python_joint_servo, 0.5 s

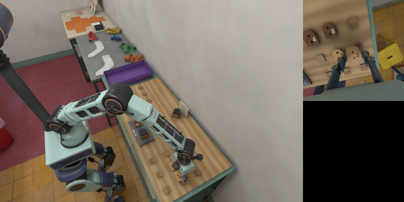R joints 36 53 -8 82 8 45 -46, 471 -377 70, 0 0 -100, 0 -100 0, 54. Torso joints 387. Base. Camera 216 -611 995, 28 62 -73, 90 -44 -3
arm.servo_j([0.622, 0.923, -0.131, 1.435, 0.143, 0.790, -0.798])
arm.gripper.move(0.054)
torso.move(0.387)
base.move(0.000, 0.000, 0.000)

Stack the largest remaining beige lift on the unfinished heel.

arm.servo_j([0.447, 0.721, -0.134, 1.775, 0.140, 0.659, -0.656])
arm.gripper.move(0.051)
